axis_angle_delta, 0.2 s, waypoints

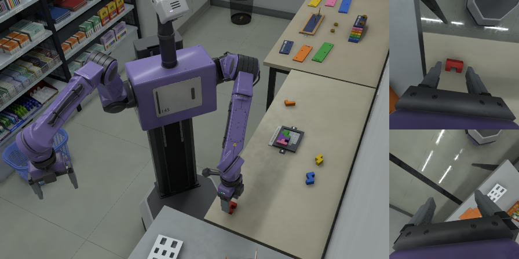R 471 -497 295, 0 0 -100, 0 100 0, 94. L 549 40 43, 0 0 -100, -61 79 0, 59. Base. Camera 1346 -319 1233, -70 21 -69, 34 94 -6

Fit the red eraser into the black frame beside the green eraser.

right position: 0.0 0.0 0.0; rotation: -0.15 -0.99 -0.03 0.1
left position: 0.0 0.0 -1.4; gripper: 5.1
